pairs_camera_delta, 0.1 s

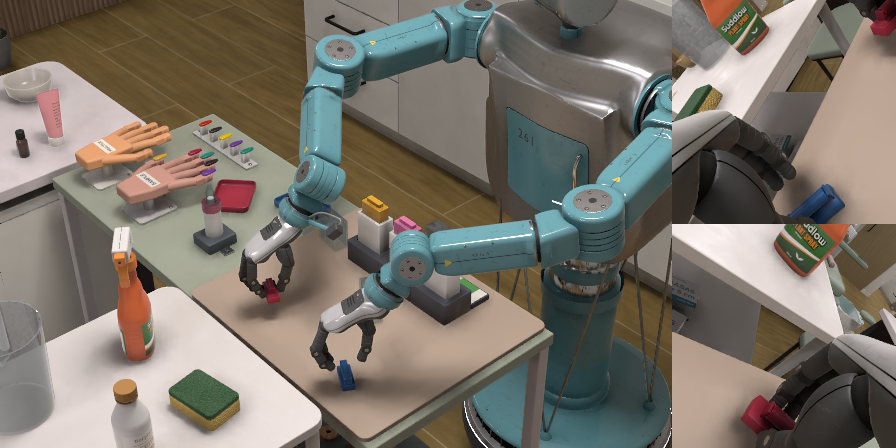R -115 112 1968, 4 81 58, -96 19 -20, 17, tips 15 30 124, 20 62 125, 4 62 125. L 16 215 1816, 3 82 58, 99 -12 12, 37, tips 15 -21 125, 21 -73 126, 4 -73 125. Base. Camera 1279, -3 -82 -57

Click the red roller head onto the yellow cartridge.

R: position x=+39 y=-40 z=+6 rotation rx=+1.0 ry=-2.9 rz=-4.4 grip=-15 thumb thumb_x=+3 thumb_y=+24 thumb_z=-8 index index_x=+0 index_y=-16 index_z=-6 middle middle_x=+0 middle_y=-9 middle_z=-4 | L: position x=+0 y=+0 z=+0 grip=-1 thumb thumb_x=+0 thumb_y=+0 thumb_z=+0 index index_x=+0 index_y=+0 index_z=+0 middle middle_x=+0 middle_y=+0 middle_z=+0 | base forward=+0 left=+0 turn_left=+0.0
